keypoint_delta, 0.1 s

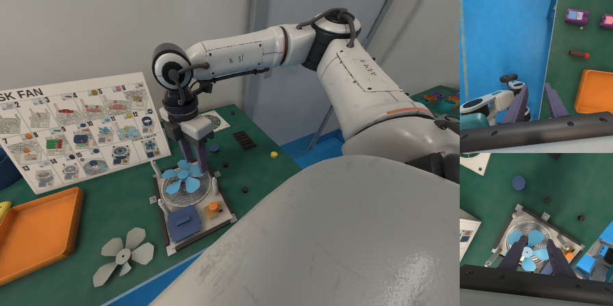R -99 345 292, 0 100 1, 77 0 -64, 52. L -408 311 -117, 0 100 -1, -67 1 74, 40. Base. Head -42 46. Camera 446, 0 72 69, 100 0 0

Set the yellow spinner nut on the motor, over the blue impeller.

R550497523495501492506500506 L500500500501499500501499500 B500500500 E501500
